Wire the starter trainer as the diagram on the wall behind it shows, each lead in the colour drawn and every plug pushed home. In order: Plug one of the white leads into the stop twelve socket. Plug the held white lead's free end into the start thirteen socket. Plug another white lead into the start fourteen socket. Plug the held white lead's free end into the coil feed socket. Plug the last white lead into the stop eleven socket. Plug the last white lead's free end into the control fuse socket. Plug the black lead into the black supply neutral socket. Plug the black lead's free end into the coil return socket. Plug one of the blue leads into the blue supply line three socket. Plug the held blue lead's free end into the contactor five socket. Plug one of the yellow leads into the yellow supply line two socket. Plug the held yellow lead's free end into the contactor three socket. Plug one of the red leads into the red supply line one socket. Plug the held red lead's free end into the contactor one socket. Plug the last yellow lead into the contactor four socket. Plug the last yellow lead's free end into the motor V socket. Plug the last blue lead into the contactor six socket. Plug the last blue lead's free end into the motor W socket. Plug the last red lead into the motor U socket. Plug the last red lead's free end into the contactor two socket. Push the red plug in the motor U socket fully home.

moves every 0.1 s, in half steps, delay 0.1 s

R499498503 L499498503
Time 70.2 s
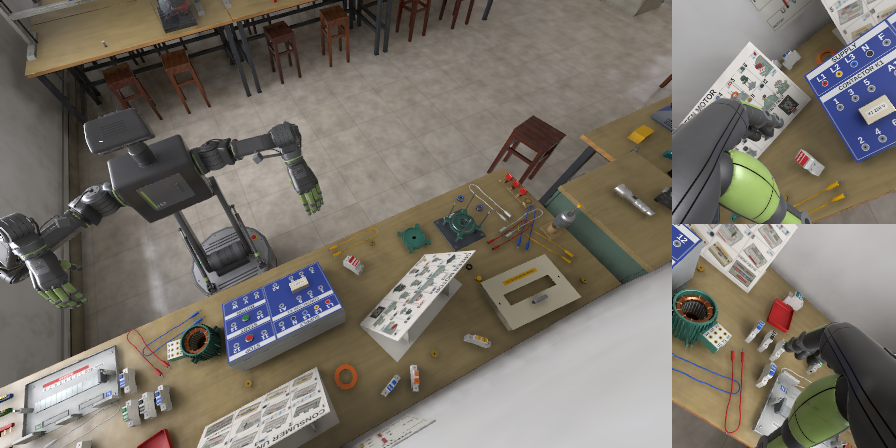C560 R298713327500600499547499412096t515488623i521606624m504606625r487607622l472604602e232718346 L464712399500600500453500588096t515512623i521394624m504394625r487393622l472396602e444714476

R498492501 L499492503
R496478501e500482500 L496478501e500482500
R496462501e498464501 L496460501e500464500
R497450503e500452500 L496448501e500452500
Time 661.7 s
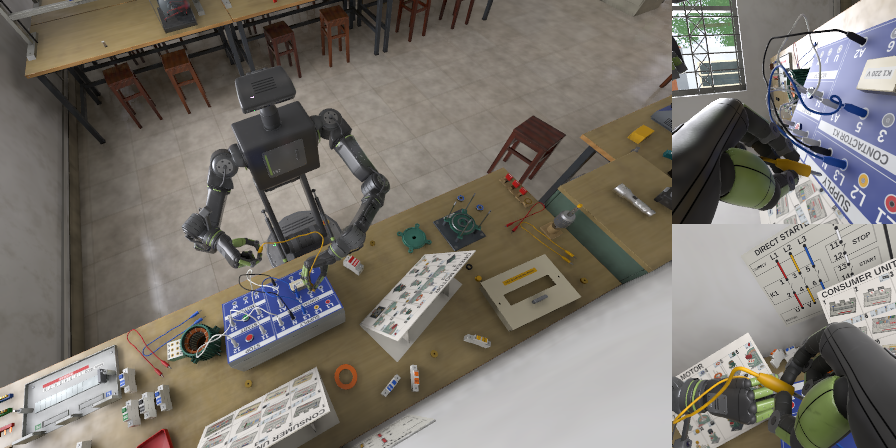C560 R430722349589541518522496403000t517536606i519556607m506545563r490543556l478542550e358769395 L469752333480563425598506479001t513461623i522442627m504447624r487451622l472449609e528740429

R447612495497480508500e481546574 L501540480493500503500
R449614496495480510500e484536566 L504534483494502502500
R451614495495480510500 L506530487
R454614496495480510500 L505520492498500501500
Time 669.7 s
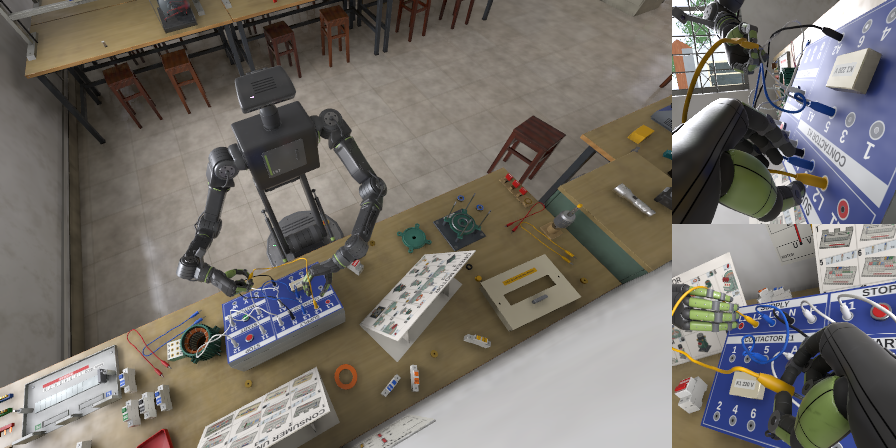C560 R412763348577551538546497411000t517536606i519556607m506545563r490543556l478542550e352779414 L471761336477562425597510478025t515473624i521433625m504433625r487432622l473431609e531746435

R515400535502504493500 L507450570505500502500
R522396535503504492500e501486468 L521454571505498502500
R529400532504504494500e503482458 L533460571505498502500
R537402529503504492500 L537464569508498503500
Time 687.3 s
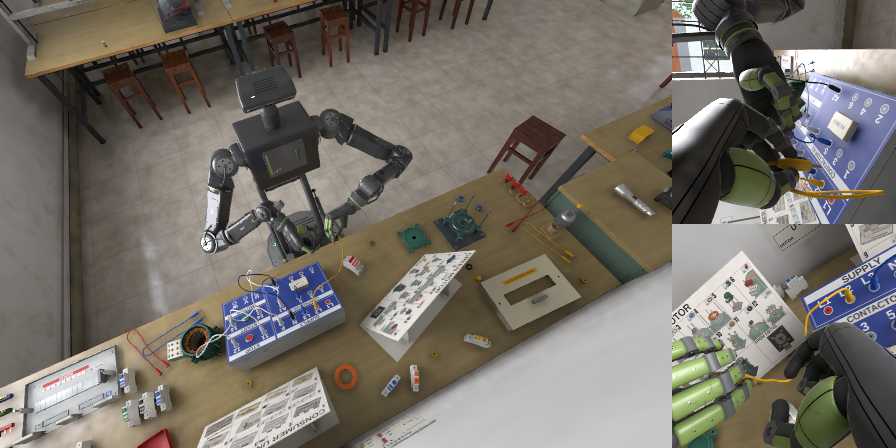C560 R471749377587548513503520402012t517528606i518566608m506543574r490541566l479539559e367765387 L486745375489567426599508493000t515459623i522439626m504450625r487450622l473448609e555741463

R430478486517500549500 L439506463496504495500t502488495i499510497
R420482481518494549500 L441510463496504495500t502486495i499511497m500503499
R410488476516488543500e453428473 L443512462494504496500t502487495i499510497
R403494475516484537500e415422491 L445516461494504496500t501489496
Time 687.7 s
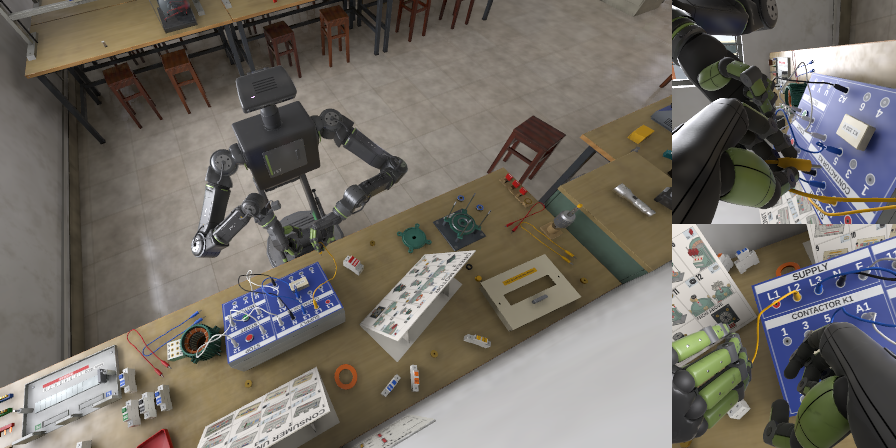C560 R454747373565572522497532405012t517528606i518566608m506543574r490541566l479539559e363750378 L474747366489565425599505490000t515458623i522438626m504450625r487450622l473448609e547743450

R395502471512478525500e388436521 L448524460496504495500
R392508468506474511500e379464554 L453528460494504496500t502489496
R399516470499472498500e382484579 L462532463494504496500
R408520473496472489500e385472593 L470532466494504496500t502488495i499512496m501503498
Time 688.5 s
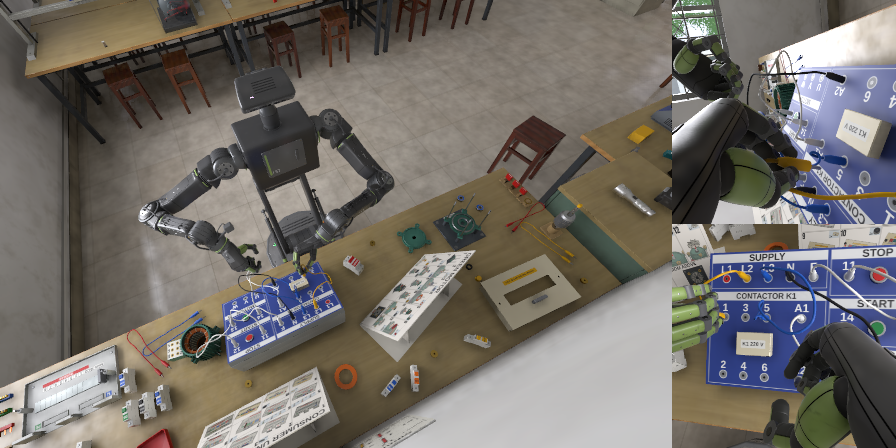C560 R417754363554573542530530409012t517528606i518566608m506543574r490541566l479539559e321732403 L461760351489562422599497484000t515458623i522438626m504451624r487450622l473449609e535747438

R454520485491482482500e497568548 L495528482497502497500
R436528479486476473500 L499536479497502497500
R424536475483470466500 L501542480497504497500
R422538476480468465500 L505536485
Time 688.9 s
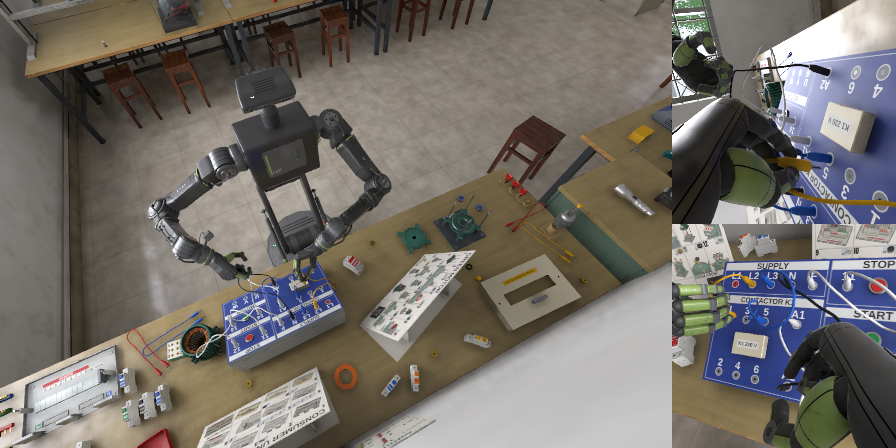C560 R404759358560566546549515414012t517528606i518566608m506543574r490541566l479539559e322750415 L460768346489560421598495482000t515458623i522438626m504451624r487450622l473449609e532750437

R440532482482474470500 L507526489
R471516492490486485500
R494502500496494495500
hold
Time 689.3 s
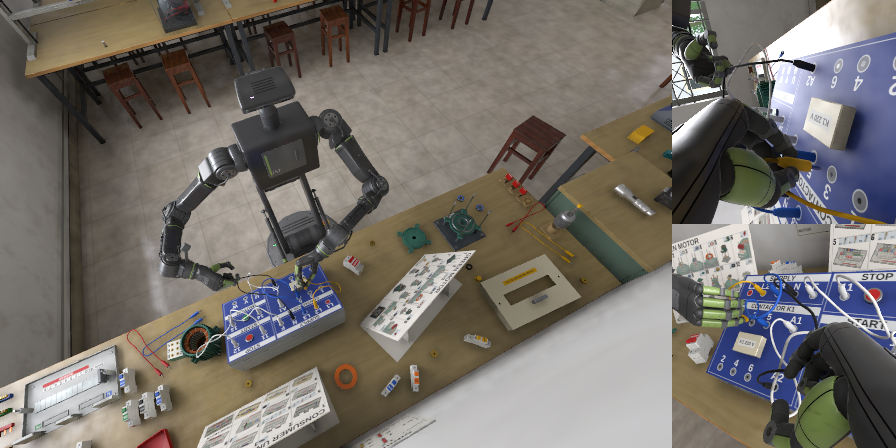C560 R396764355563560549561500421012t517528606i518566608m506543574r490541566l479539559e326758418 L461771344488560421598495481000t515458623i522438626m504451624r487450622l473449609e531751437

L501498504
R501498502
hold
R503498503 L503498503
R504498505
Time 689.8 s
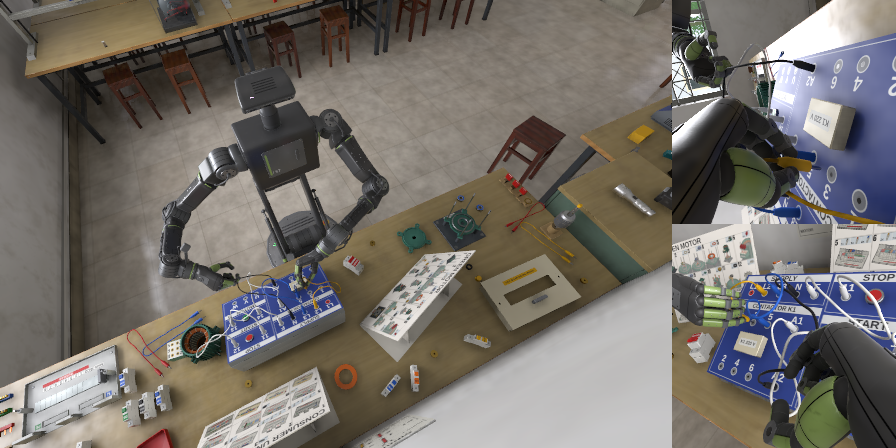C560 R396764355563560549561500421012t517528606i518566608m506543574r490541566l479539559e326758418 L461771344488560421598494481000t515458623i522438626m504451624r487450622l473449609e531752437

hold
R501498504
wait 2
L506500498504500500500
L512502493511498502500
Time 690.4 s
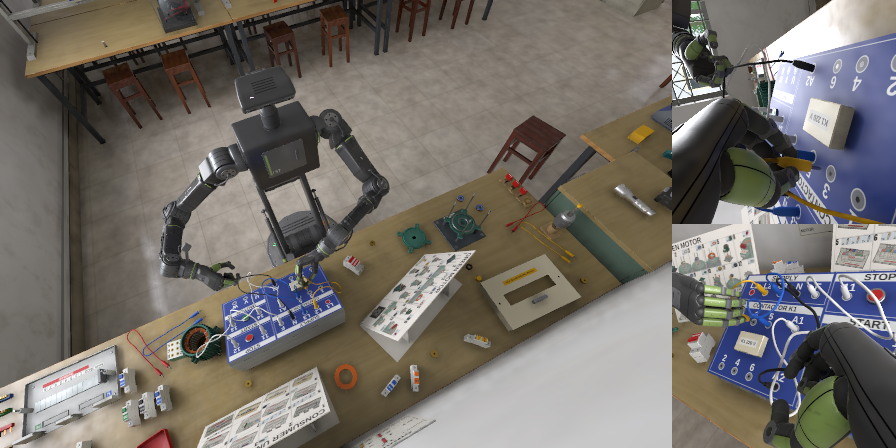C560 R397764356563560549561500421012t517528606i518566608m506543574r490541566l479539559e326758418 L461772344488560421598495481000t515458623i522438626m504451624r487450622l473449609e531751437

L512502493511498502500
L507504497
L504504499503500501500
L504504499
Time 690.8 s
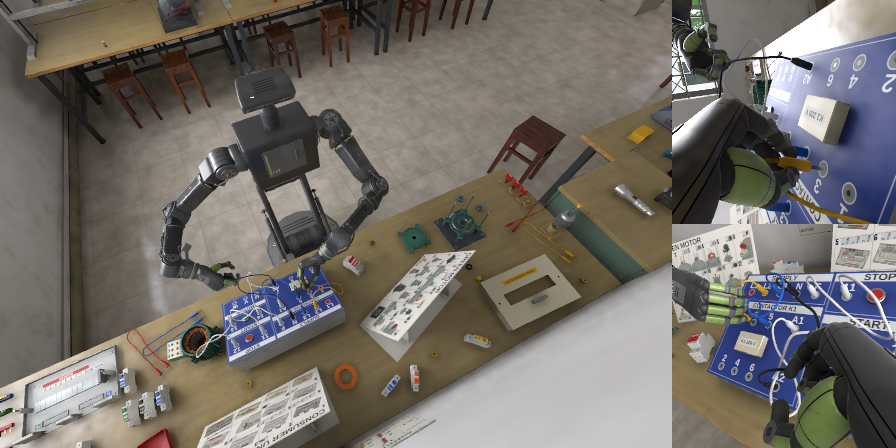C560 R397764356563560549561500421012t517528606i518566608m506543574r490541566l479539559e326758418 L463773343488565425598497482000t515458623i522438626m504451624r487450622l473449609e530751436

hold
hold
L504506500496500501500
L507514497495502504500
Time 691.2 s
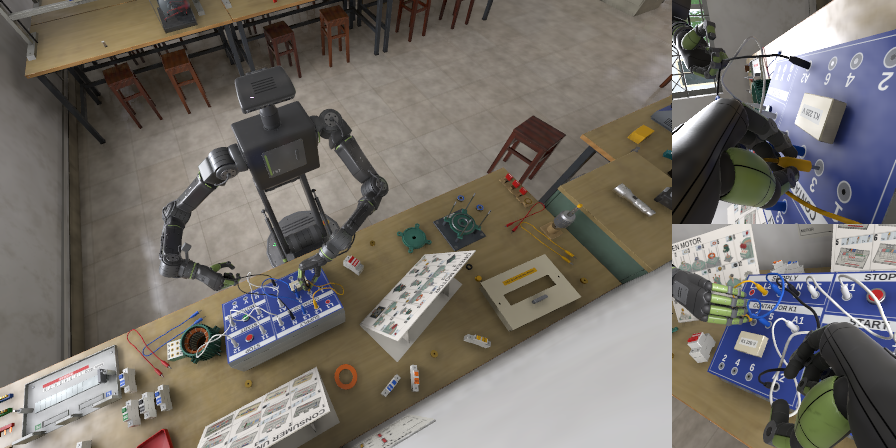C560 R397764356563560549561500421012t517528606i518566608m506543574r490541566l479539559e326758418 L463774343488566426598497482000t515458623i522438626m504451624r487450622l473449609e529751436

L511520496t501488495i499512496
L512522493t502486494i499513495
L510520492t502484493i499514495m500504498
L510522492t502484493i499515495
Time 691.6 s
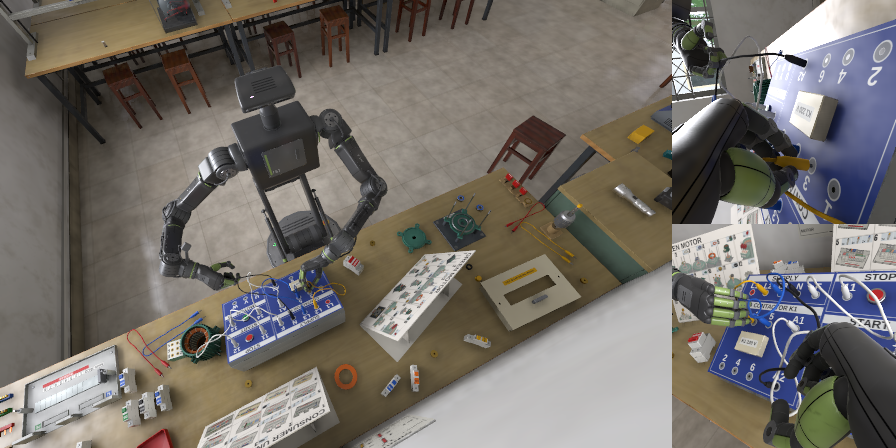C560 R397764356563560549561500421012t517528606i518566608m506543574r490541566l479539559e326758418 L464776342485563424598499481000t515456622i522437626m504450624r487450622l473449609e529753437

L510520492t503485494
L509516495
L511514494e499496496
L512514491
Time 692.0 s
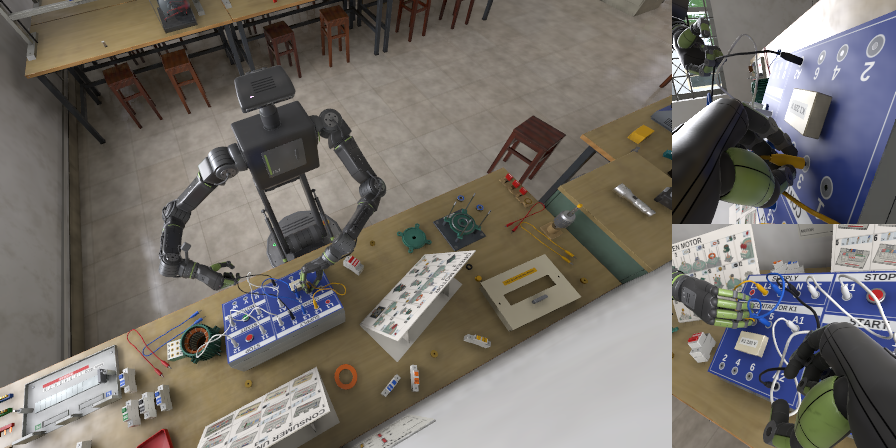C560 R397764356563561549561500421012t517528606i518566608m506543574r490541566l479539559e326758418 L464778341485563424598500480000t514455622i522437626m504450624r487450622l473449609e528754437

L511516494
L506520500
L507518497
hold
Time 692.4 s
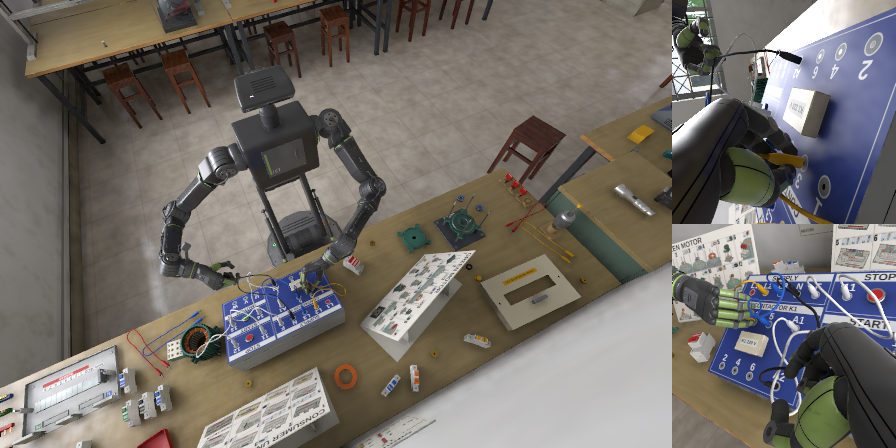C560 R397764356563561549561500421012t517528606i518566608m506543574r490541566l479539559e326758418 L465779341485563424598500481000t513455622i522436626m504450625r487450622l473449609e528753437

L503500503
L499490509
L499490509
hold
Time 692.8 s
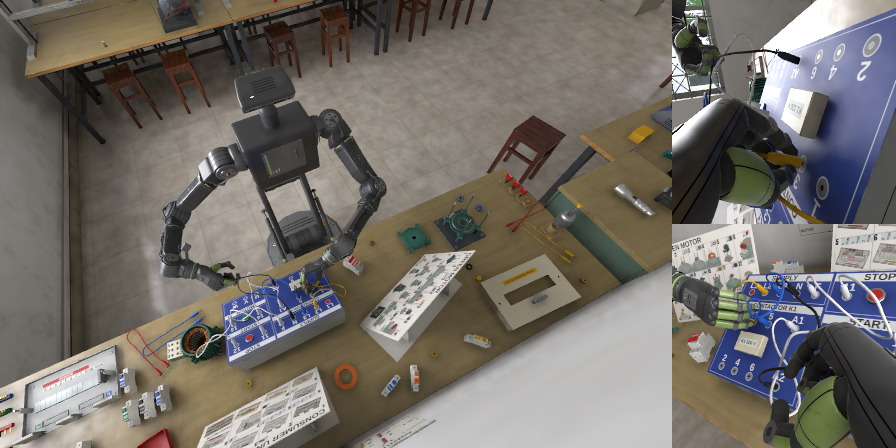C560 R397764355563560549561501421012t517528606i518566608m506543574r490541566l479539559e326758418 L464778341486564424598499481000t514456622i523437626m504451624r487450622l473449609e529753437

Lt503487494i498515495r500501500
Lt503485494i498516495
hold
hold
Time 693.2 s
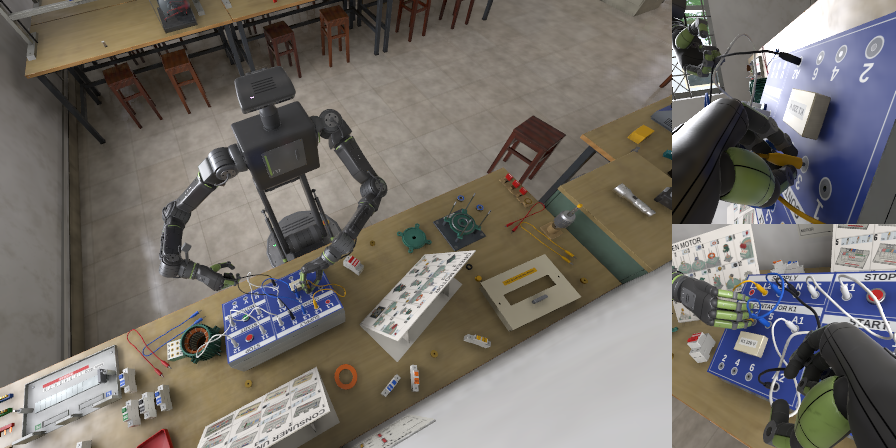C560 R397764356563560549561501421012t517528606i518566608m506543574r490541566l479539559e326758418 L464778341486564424598499481000t514456623i522437627m504451624r487451622l473449609e529753437

L501498504m501505498
L499498503t503486494m501504498
Lt502495497i498510496m500498499r500494500l499495500
Lt501509501i499501499m500491501r500490500l498487501
Lt501517502i499496499m500487501r500486500l499484500
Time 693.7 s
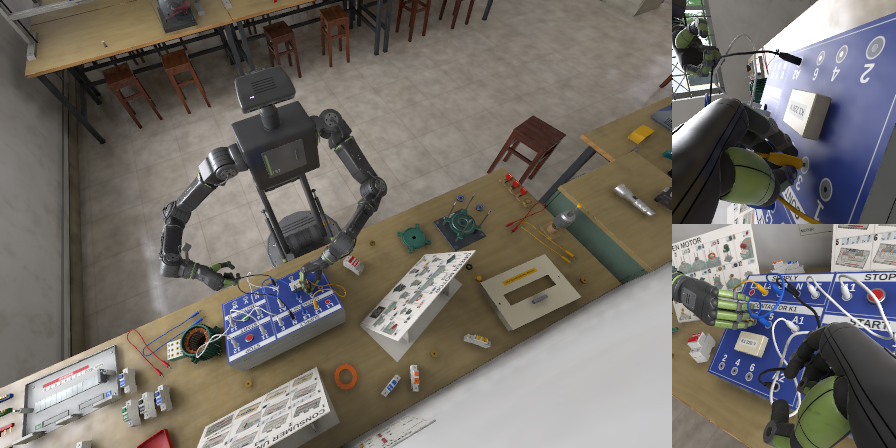C560 R397764356563560549561500421012t517528606i518566608m506543574r490541566l479539559e326758418 L464778341486564424598499481000t514456623i522437627m504450625r487450622l473448609e529753437

Lt501517502r500491499
Li499496499m500490500r500491500l501493499
Lt500504500i500498500
hold
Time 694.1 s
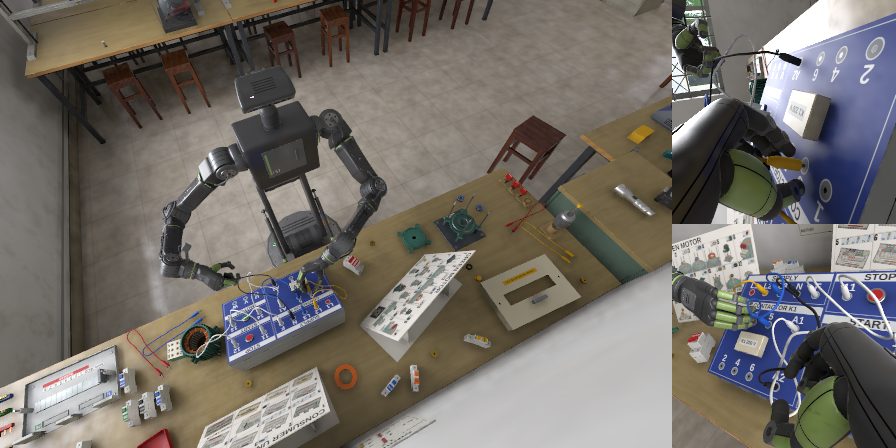C560 R397764356563560549561500421012t517528606i518566608m506543574r490541566l479539559e326758418 L464778341486564424598499481024t515474624i521433625m504435625r487435621l472432609e529753437

L500496504497500499500m500499500
L495492508492498495500i500501500
L492490514487498488500
L489490517486498486500
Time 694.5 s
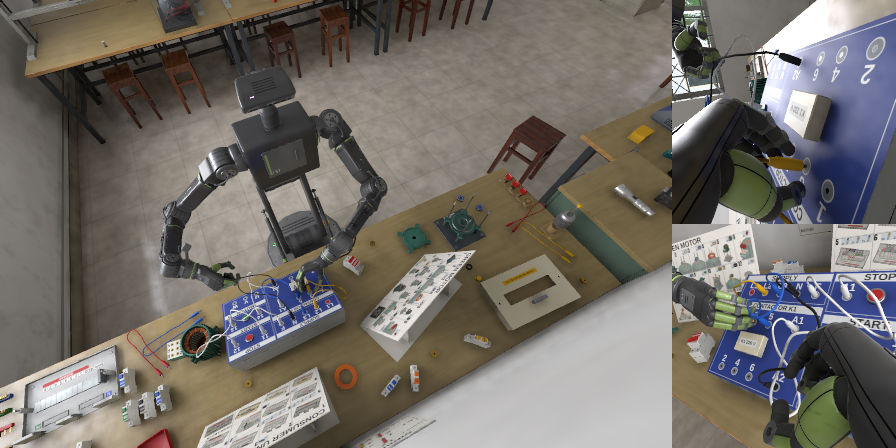C560 R397764356563560549561500421012t517528606i518566608m506543574r490541566l479539559e326758418 L463777342489561422598495482026t515474624i521433625m504433625r487433622l472431609e530753438

L490490514487496488500
L495492508491498493500t500499500
hold
hold
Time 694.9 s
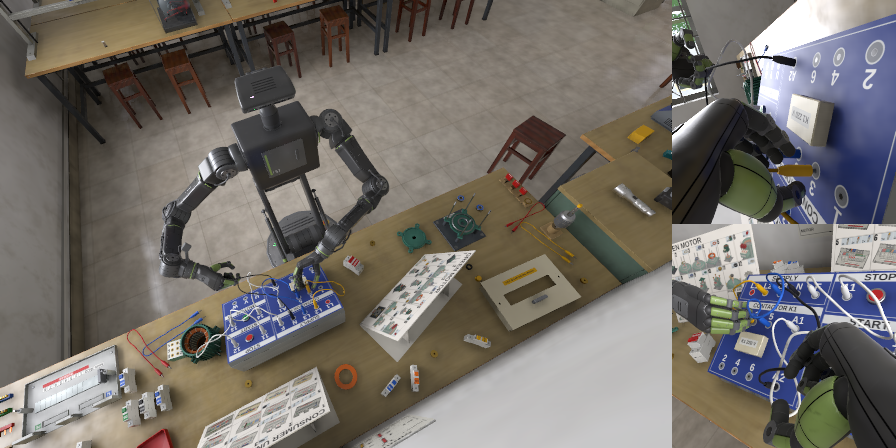C560 R397764356563560549561500421012t517528606i518566608m506543574r490541566l479539559e326758418 L462775343495556417598486484025t515473624i521433625m504433625r487433622l472431609e531752438

hold
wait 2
L502498499
L503498497
L503496497
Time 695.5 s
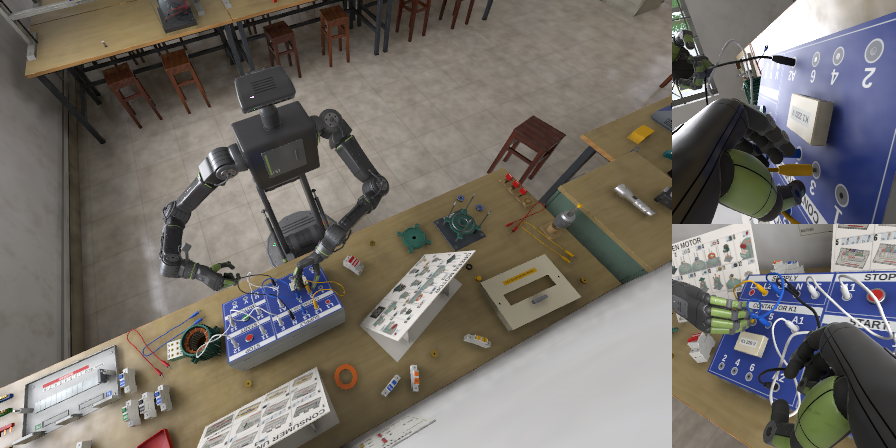C560 R397764356563560549561500421012t517528606i518566608m506543574r490541566l479539559e326758418 L462776343495556417598486484025t515473624i521433625m504433625r487433622l472431609e531752438

hold
hold
hold
Lt500496500i500505500m500505500r500505500l500505500
hold
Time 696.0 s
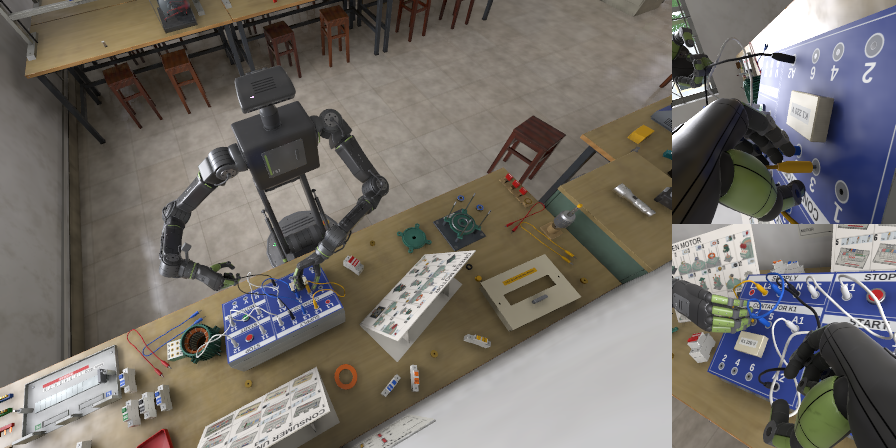C560 R397764356563560549561500421012t517528606i518566608m506543574r490541566l479539559e326758418 L462775342494556417598486484023t515472624i521434625m504434625r487434622l472432609e531752438

Lt500496500i500505500m500505500r500505500l500505500
Lt499496500i500505500m500505500r500505500l500505500
Li500505500m500505500r500505500l500505500
Lt500496500i500506500m500505500r500506500l500505500
